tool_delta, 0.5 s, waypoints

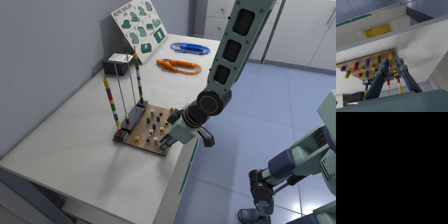R -23 549 405, -46 87 17, -35 -1 -94, 23. Camera 1379, -1 70 72, 100 1 0

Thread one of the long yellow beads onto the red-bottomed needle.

R501501505500500500487
